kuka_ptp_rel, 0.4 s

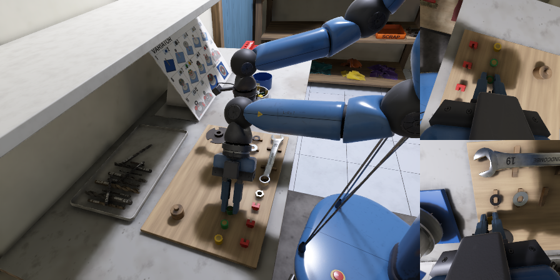R joints -38 26 56 0 -82 -162, 475 89 35, 0 0 -100, -33 94 0, 13. L joints 5 -3 85 -35 -90 103, 372 368 28, -16 55 -82, 96 27 0, 17. Torso joints 710. Base. Camera 164 693 544, 47 -62 -62, -84 -54 -9

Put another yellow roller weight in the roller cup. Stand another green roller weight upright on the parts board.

R: PTP_REL {A1 1.41, A2 -3.07, A3 11.36, A4 -0.17, A5 -7.59, A6 3.63}
R: GRIP(10.5)
L: PTP_REL {A1 -0.80, A2 -0.32, A3 6.61, A4 6.51, A5 -4.60, A6 -2.57}
L: GRIP(12.8)
